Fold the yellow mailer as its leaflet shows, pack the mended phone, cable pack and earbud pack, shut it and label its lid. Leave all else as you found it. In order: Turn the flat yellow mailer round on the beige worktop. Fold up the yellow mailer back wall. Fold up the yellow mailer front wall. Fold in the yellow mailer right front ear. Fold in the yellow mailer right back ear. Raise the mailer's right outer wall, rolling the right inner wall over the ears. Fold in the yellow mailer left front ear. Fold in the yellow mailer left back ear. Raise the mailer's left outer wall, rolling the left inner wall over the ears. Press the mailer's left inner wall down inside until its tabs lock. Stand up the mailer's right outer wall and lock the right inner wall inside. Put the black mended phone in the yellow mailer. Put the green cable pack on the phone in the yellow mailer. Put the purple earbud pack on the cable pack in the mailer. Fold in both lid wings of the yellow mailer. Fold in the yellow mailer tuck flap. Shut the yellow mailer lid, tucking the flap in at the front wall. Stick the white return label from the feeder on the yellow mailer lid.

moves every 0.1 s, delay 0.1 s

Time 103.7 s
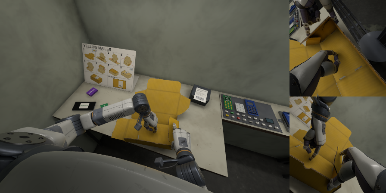C552 R535646301499593537509463592075t515486622i513607623m506544575r490540566l479539560e567627187 L500659319464593506408463517000t532422595i528391621m505460564r490462558l478462554e419616302 E518552

Rt503506502 Li500492497
R498501502i504499501
hold
Li500491497
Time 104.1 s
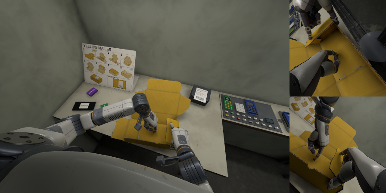C552 R534646302496594535507466594073t516487623i515607623m506544575r490540566l479539560e569628189 L500659319464593506408464516000t532422595i528391622m505460564r490462558l478462554e419616302 E518552

Ri503498501 L499499501501498503500
Rt501505502 L498487502501495503500i500491496
L499471503500490502500i501497498
Ri501496501 L499457501500485500500i501503501
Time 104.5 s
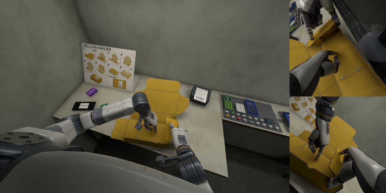C552 R533646301496594535507466594073t517488623i517608623m506544575r490540566l479539560e569628188 L499655319462592505408462512000t532422595i528383619m505460564r490462558l478462554e419616301 E518552

Rt499504501i500496502 L500447498500480499500i500506502
Rt499503501i500495502 L501439497501474498500i500507503e508491516
L504441502501472496500e505480527
Rt498501500i499495502 L508448509502471495500e502470534
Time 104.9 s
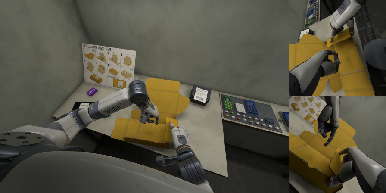C552 R533646301496594535507466594071t517490624i517607623m506544575r490540566l479539560e569628189 L500630318467594493408466478000t532422595i529389621m505460564r490462558l478462554e421611309 E518552

L513459517503472494500e502465534
Rt498501500i499495501 L518468524505472493500e508473527
Rt498501500 L521472528506472492500
L523474529506472492500e523492514
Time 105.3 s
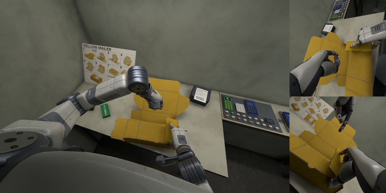C552 R533646301496594535507465594071t515489623i516606623m506544575r490540566l479539560e569628188 L508615327480597488422477442000t532422595i529390622m505460564r490462558l478462554e425601320 E518552

Rt499500500 L525476532507472492500e522485517
Rt499500500 L525480534508473493500e524485517
L524484538508473494500e528491512
Ri499496501 L524489542508473494500e531495508
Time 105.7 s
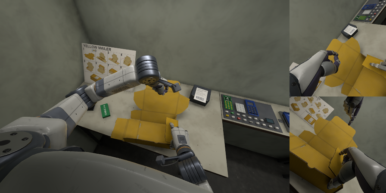C552 R533646301496594535507465594071t515488623i516605623m506544575r490540566l479539560e569628188 L518606341495600493449491415000t532422595i529390622m505460564r490462558l478462554e435596326 E518552

Ri499495501 L522496543509475495500e527495506
Rt499500500i499494502 L519504542509477497500
Ri500493502 L514513535507483498500
Rt500501499i501492502 L509523523504490499500
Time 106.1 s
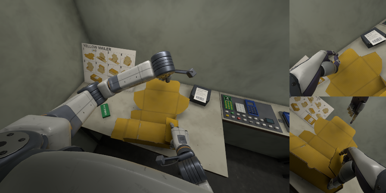C552 R533646301496594535507465594072t514487623i515604624m506544575r490540566l479539560e568628188 L526607358500600503478503402000t532422595i529390622m505460564r490462558l478462554e445594328 E518552

Ri501491502 L503524506502495499500
Ri501491503 L499517490
Ri501490503 L496503475
Rt500504502i501489503 L493491464501500500500
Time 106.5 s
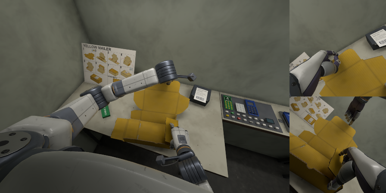C552 R533646301496594535507465594070t515488622i515601625m506544575r490540566l479539560e569628188 L527613356501600505483505402000t532422595i529390622m505460564r490462558l478462554e445599325 E518552

Rt500505502 L492484458e501501499
Rt500507502 L493483456501501500500i500501500e502493505
Rt500505501i500495501 L494486457501501501500e497468520
Ri500496500 L494490459501501501500i499504502e495445530
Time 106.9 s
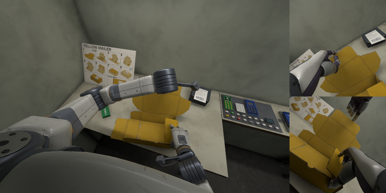C552 R533646301496594535507466594065t515490623i516596626m506544575r490540566l479539560e569628189 L524606338502600508482508402000t532422595i529387620m505460564r490462558l478462554e445594328 E518552

Rt500502500i500497500 L493492463i499505502e498436530
Ri500498500 L492494464500500501500e506439523
L493495466i500503501e511446517
L494496468e516453511
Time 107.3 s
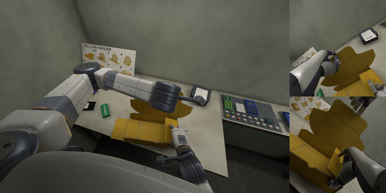C552 R533646301496594535507466594065t515491623i515597626m506544575r490540566l479539560e569628188 L521603324502599510482510402000t532422595i528392622m505460564r490462558l478462554e446570338 E518552

L495497471500500500500i500499500e518460507
Rt501502501 L495499474e518468504
R501505501496495502500i500497501 L497500482i500499499e515479501
R504511502490487506500 Li500499499e507492500
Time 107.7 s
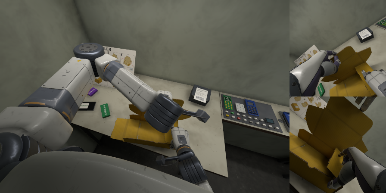C552 R533646302494594533505467594065t515491623i515597626m506544575r490540566l479539560e571628190 L519603313502599511482511402000t532422595i529391622m505460564r490462558l478462554e453557340 E518552

R507514503487483506500 L500500499
R509513503487484503500t500501500
R507511501490489500500
R504506500
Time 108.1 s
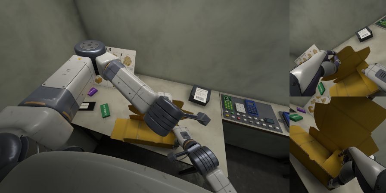C552 R535650301484597517488481597065t517490623i515598626m506544575r490540566l479539560e586626198 L519603313502599510482510402000t532422595i529390621m505460564r490462558l478462554e453557340 E518552

Rt498502500
Rt497501500i501497501
hold
hold
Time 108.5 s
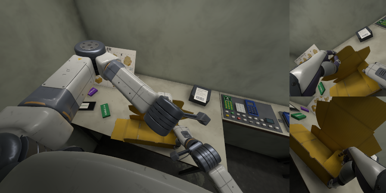C552 R536651301484598515486483598065t517491623i516598626m506544575r490540566l479539560e590625201 L519603313502599510482510402000t532422595i529390621m505460564r490462558l478462554e454557340 E518552

Rt497501500i500497500
Ri500498500
Ri500499500
hold
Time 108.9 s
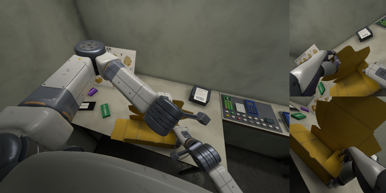C552 R536651301484598514486483598065t515492623i516599625m506544575r490540566l479539560e590625201 L519603313502599510482510402000t532422595i529390621m505460564r490462558l478462554e453557340 E518552

hold
Ri500497501
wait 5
Ri500498500
hold
hold
Rt499501500
hold
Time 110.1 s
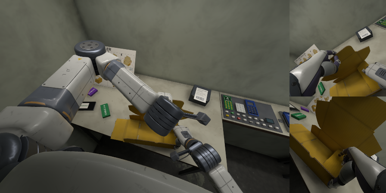C552 R536651301484598514486483598065t515492623i515599625m506544575r490540566l479539560e590625201 L519603313502599510482510402000t532422595i529390621m505460564r490462558l478462554e453557340 E518552

Ri500497501
hold
Ri500496501
hold
Ri500496501
Ri500496501
hold
hold
Ri500496501
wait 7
Ri500497500
hold
hold
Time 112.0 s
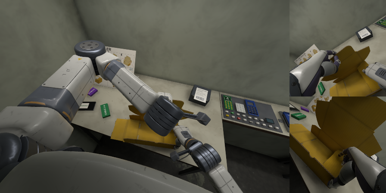C552 R536651301484598514486483598065t516492623i515599625m506544575r490540566l479539560e590625201 L519603313502599510482510402000t532422595i529390621m505460564r490462558l478462554e453557340 E518552

Ri500497501
Ri500496501
Ri500495501 L500497501499499500500e500494500
Ri500495501 L500485506497498501500e495475502
Ri500495501 L500472511495499501500e488457500
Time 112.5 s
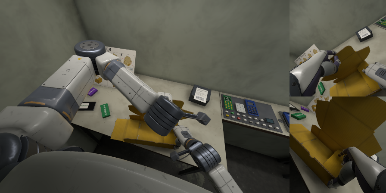C552 R536651301484598514486483598065t516492623i515598625m506544575r490540566l479539560e590625201 L519602313502600509483509402000t532422595i529390621m505460564r490462558l478462554e453553340 E518552

Ri500495501 L497469510494503502500e479455499
Ri500494501 L494474505493508502500e472461497
L489482498492515503500e466470495
L486489493492522504500
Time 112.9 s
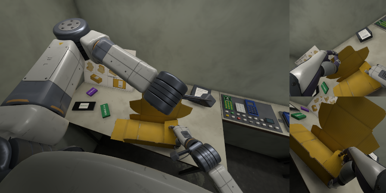C552 R536651301484598514486483598064t515492623i516597626m506544575r490540566l479539560e590625201 L517590316499600501476500403000t532422595i529390621m505460564r490462558l478462554e442537339 E518552

Ri500494501 L485492492491526504500
L486494492491527504500
L487498493492527504500e465515495
Rt500501500 L488503494493527504500
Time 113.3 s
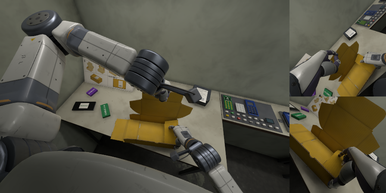C552 R536651301484598514486483598063t515492623i516596626m506544575r490540566l479539560e590625201 L511587312491599490444487418000t532422595i529390621m505460564r490462558l478462554e427538337 E518552

R500501500 L488510495495528503500
L488516496497528501500
L488523497499528500500
Rt500501500i499496501 L489529498500528498500
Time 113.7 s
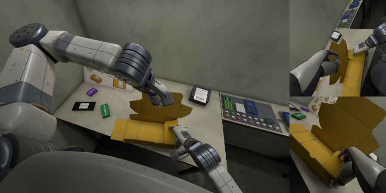C552 R536652301484598514486483598063t515492623i516595626m506544575r490540566l479539560e590625201 L506592310484598489417481447000t532422595i529390621m505460564r490462558l478462554e415547334 E518552

L491534499501527496500
L492539500502526493500
L493547502502522488500
Ri500497500 L493554504502518483500e458530469
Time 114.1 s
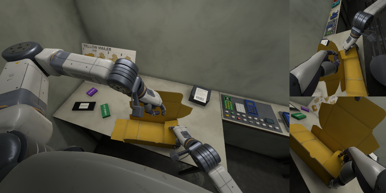C552 R536652301484598514486483598063t515492623i515595626m506544575r490540566l479539560e590625201 L502607310488599497403488481000t532422595i529390621m505460564r490462558l478462554e402559327 E518552

Rt501501500i500498500 L496558505502514480500
L502559506503510478500
L512557506502505479500
L518552505501502481500
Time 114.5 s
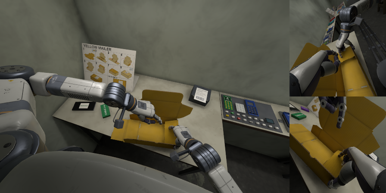C552 R536651301484598514486483598062t516492623i515595626m506544575r490540566l479539560e590625201 L503630312516599500401515499000t532422595i529390621m505460564r490462558l478462554e392571317 E518552

L521544503500501485500
Ri500499500 L520535501500500490500
Rt501501500 L518527500501500495500
L515522499
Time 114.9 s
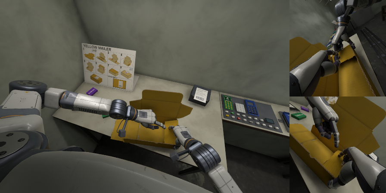C552 R536652301484598514486483598063t516492623i516595626m506544575r490540566l479539560e590625201 L512647312533594499406533500000t532422595i529390621m505460564r490462558l478462554e396583316 E518552

Ri499498501 L513520499
R500498500498502501500 L512518499
R498489500491509501500t501500501 L508511500
R497480500485516502500t500499501
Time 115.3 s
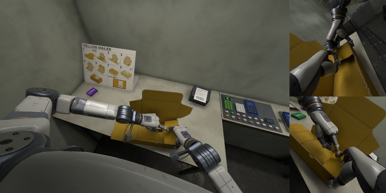C552 R536651301484598513488485598062t517492623i515595626m506544575r490540566l479539560e587626202 L517655312534594500406534501000t532422595i529390621m505460564r490462558l478462554e401590316 E518552

R500476499483518503500i500499500
R506478498485515504500t499499499i500507498 Li500501501
R518485497491509507500t498498500i500511498
R529493497496504509500t498497500i500510498 L501500500500500500500
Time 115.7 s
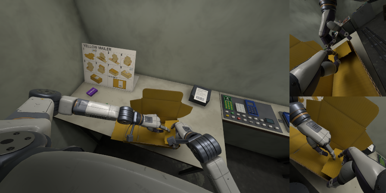C552 R537642300479598496510506599065t517491623i515597626m506544575r490540566l479539560e580631211 L517655312534594500406534501000t532422595i529388621m505460564r490462558l478462554e402590315 E518552

R535504497500501511500 Li500503501
R534511498501501512500t500499500
R528518502503501512500i500501500
R520521507504501510500
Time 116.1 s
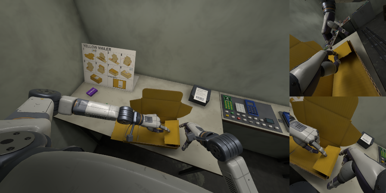C552 R548643299466594496511509599071t515488623i515605624m506544575r490540566l479539560e586627204 L517655312534594500406534501000t532422595i529390621m505460564r490462558l478462554e401590316 E518552

R510525513505502508500 Li500502501
R502526516506503505500 L500501500
R495524514505503503500
R491520510504502502500
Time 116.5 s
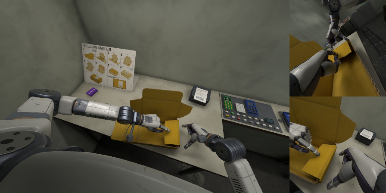C552 R553652303455589503513504599071t515488623i515604624m506544575r490540566l479539560e587625198 L517655312534594500406534501000t532422595i529390621m505460564r490462558l478462554e401590315 E518552

R489516506
R489512503
R493507501 Li500502500
hold
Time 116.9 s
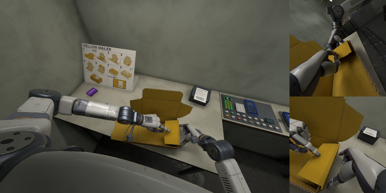C552 R548660307453588507515500599071t515488623i515604624m506544575r490540566l479539560e582628198 L517655312534594500406534501000t532422595i529390622m505460564r490462558l478462554e401590315 E518552

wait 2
Li500503501
hold
R500500499
hold
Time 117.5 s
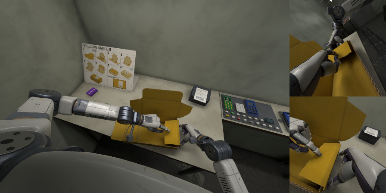C552 R548660306454588507515500599071t515488623i515604624m506544575r490540566l479539560e582628198 L517655312534594500406534501000t532422595i529390621m505460564r490462558l478462554e401590315 E518552

hold
R500499498
R499495490500500499500 Li500503502
R498491481500500498500
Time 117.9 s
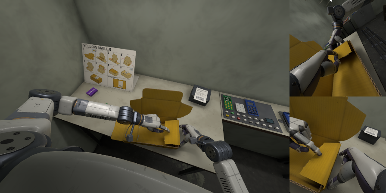C552 R548660306454588507515500599071t515488623i515604624m506544575r490540566l479539560e582627198 L517655312534594500406534501000t532422595i529390621m505460564r490462558l478462554e401590315 E518552

R497489477500501497500
R496490478499504496500 Li500502501
R493492482499508496500 Li500501500
R490493487499512495500
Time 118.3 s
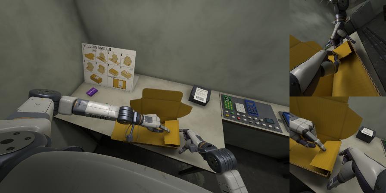C552 R546655296459591509520500598071t515488623i515604624m506544575r490540566l479539560e577625188 L517655312534594500406534501000t532422595i529391622m505460564r490462558l478462554e401590315 E518552

R488495492499516496500
R489497496500518497500
R490498500500516498500e461502494
R493499503500512498500e480502500
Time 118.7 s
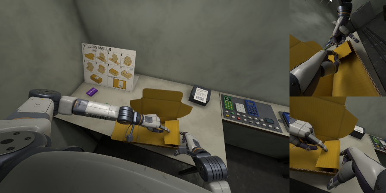C552 R543654294465592516540499592071t515488623i515604624m506544575r490540566l479539560e562627183 L517655312534594500406534501000t532422595i529390621m505460564r490462558l478462554e401590315 E518552

R496500507e499504507
R499501510500501500500e510505512
R501500512500498500500
R501500511500497500500i501502499
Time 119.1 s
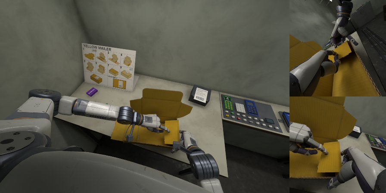C552 R542654298467593518546499589072t515487623i515604624m506544575r490540566l479539560e560629187 L517655312534594500406534501000t532422595i529391622m505460564r490462558l478462554e401590315 E518552

R500500507 L501504502
Ri501503499 L502508504
L503510505i501500500
L502510505
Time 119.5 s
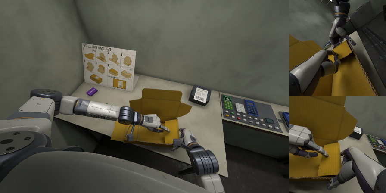C552 R542654300467593518545498589072t515487623i515604624m506544575r490540566l479539560e561629189 L518657313535594500406535501000t532422595i530390621m505460564r490462558l478462554e402590316 E518552

R500500501i501503499 L503510504
Rt500501500i501503499 L503510503
L502508502i498502500
hold
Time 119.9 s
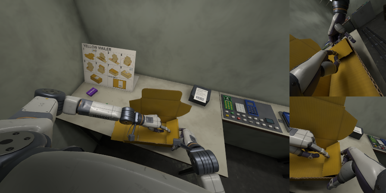C552 R542654300467593518545499589072t515488623i516606623m506544575r490540566l479539560e561629189 L519660314535594500406535501000t532422595i530389621m505460564r490462558l478462554e404591317 E518552

Ri500499500 Li498502501
Li498503501
hold
Ri500501500
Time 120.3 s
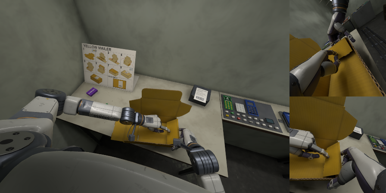C552 R542654300467593518545498589071t515488623i515604624m506544575r490540566l479539560e561629189 L519661314535594500406535501000t532422595i528391621m505460564r490462558l478462554e404591317 E518552

Li499502501
Li500501501
Ri500501499
hold
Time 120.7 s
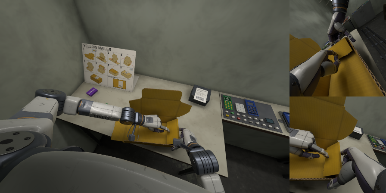C552 R542654300467593518545499589072t515488623i515605624m506544575r490540566l479539560e561629189 L519661314535594500406535501000t532422595i528392622m505460564r490462558l478462554e404591317 E518552

Ri500501500 Li500500501
hold
Li500499500
Ri500499501
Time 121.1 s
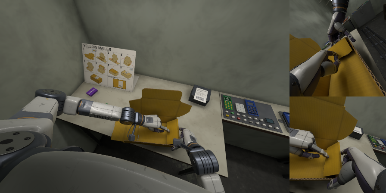C552 R542654300467593518545498590072t515488623i515607623m506544575r490540566l479539560e561629189 L519661314535594500406535501000t532422595i528391623m505460564r490462558l478462554e404591317 E518552

Rt500500499
Rm500499499 Li501499499
Rt501500500
Rt500499501
hold
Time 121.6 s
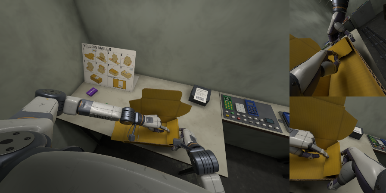C552 R542654300467593518545498589071t515488622i515605624m506543574r490540566l479539560e561629189 L519661314534594500406534501000t532422595i529391622m505460564r490462558l478462554e404592317 E518552

Rm500501501
Li501499499
Rt500502501i501502500
hold
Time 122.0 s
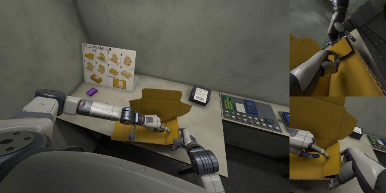C552 R542654300467593518545498589074t515486622i515605624m506544574r490540566l479539560e561629189 L519661314534594500406534500000t532422595i529391621m505460564r490462558l478462554e404592317 E518552

Rt500503501
hold
Rm500499500
Li501500500
Li500500501
Rm500500499
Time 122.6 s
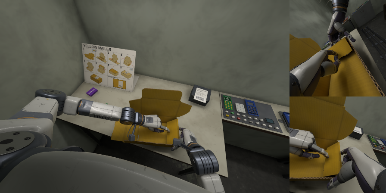C552 R542654300467593518545499589072t515488623i516606623m506544575r490540566l479539560e561629189 L519661314534594500406534500000t532422595i529391621m505460564r490462558l478462554e404592317 E518552

Li500499500
hold
Ri500499500 Li501498499
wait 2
Ri500499500m500500501
Ri500498500
Ri500496501
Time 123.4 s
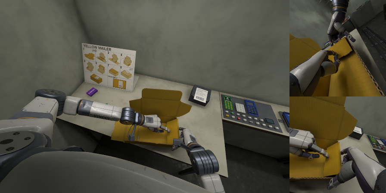C552 R542654300467593518545499589071t515488623i515605623m506543574r490540566l479539560e561629189 L519661314534594500406534501000t532422595i529390622m505460564r490462558l478462554e404592317 E518552

Ri500495502
Ri500493502
Ri500492502
Ri501492502 Li501498499
Rt499501500i501493502
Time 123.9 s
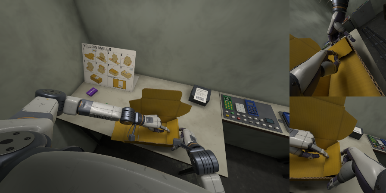C552 R542654300467593518545498589069t515488623i514600625m506544575r490540566l479539560e561629189 L519661314534594500406534501000t532422595i529390621m505460564r490462558l478462554e404592317 E518552

Ri501493502
R500501503500498500500i501492502 L501502501500498500500
R501501505499498501500i502493502 L502505502500497500500
R501501504499498501500 L502508501500497501500i499498499
R500501503 L502509501
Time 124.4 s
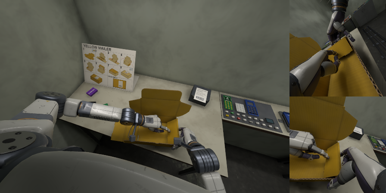C552 R542654301466593517543499590067t515488623i515596626m506544575r490540566l479539560e562630191 L519662315534594501406534498000t532422595i530388620m505460564r490462558l478462554e404594315 E518552

Ri502496501 L502510501500499500500i498501500
Rt500501500i502497501 L502509501
Ri502498501
Ri502499500 L501502500i499501501
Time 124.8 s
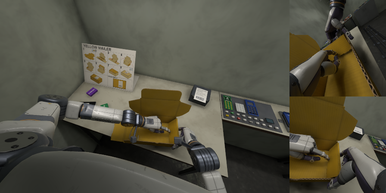C552 R542654301467593517543499590066t515488623i515595627m506544575r490540566l479539560e563630191 L520665315535594501406535497000t532422595i529389620m505460564r490462558l478462554e405596314 E518552

Rt501501500i502500500 Li500501501
Rt501502500i502501500 Li500502501
Ri502501500
Rt500503501i501501500
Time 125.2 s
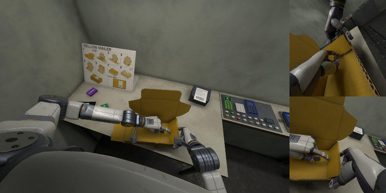C552 R542654301466593517543499590065t516490623i516596626m506544575r490540566l479539560e563630191 L520665315535594501406535497000t532422595i528390621m505460564r490462558l478462554e405597314 E518552

hold
Rt500502500i501501499
Li501500500
Ri501501500
Li501499500
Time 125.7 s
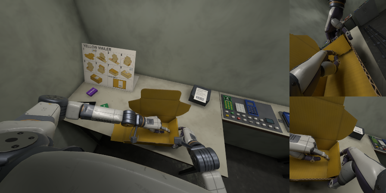C552 R542654301466593517543499590064t515492623i516598625m506544575r490540566l479539560e563630191 L520665315535594501406535497000t532422595i528391621m505460564r490462558l478462554e405597313 E518552

Ri501500500 Li501499500
hold
Rt501500500i500499500
hold
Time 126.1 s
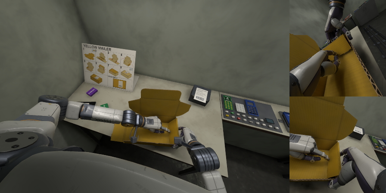C552 R542654301466593517543499590064t516492623i515598626m506544575r490540566l479539560e563630191 L520665315535594501406535497000t532422595i528391622m505460564r490462558l478462554e405597313 E518552

Ri500498501 Li501499500
hold
Ri501497501
Li502498499
hold
Ri501499500 Li502497499
Li501498499
Li501498499
Ri500499500
hold
Li500498499
Ri501498501
hold
Ri501497501
